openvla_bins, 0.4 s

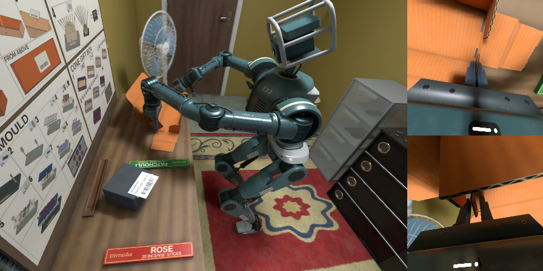R -208 -238 1179, -80 45 40, -4 62 -78, 20. L -224 -45 952, -3 77 63, -5 63 -77, 2. Base. Camera 634, 11 -76 -64

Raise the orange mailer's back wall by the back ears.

153 111 116 128 130 125 47 130 128 128 129 111 147 0 128 128 128
